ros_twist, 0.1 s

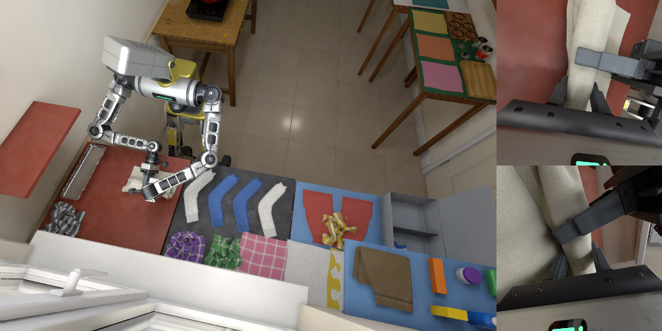R 477 -31 819, 91 4 -42, 42 3 91, 41. L 470 15 816, -34 -32 -88, -93 -4 37, 38. Base. Camera 781 557 1980, -43 -9 -90, -24 97 2

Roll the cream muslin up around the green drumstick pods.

right_twist: {linear: {x: 0.000, y: 0.000, z: 0.000}, angular: {x: 0.00, y: 0.00, z: 0.00}}
right_gripper: {position: 0.035}
left_twist: {linear: {x: 0.000, y: 0.000, z: 0.000}, angular: {x: 0.00, y: 0.00, z: 0.00}}
left_gripper: {position: 0.034}
cmd_vel: {linear: {x: 0.000, y: 0.000}, angular: {z: 0.00}}
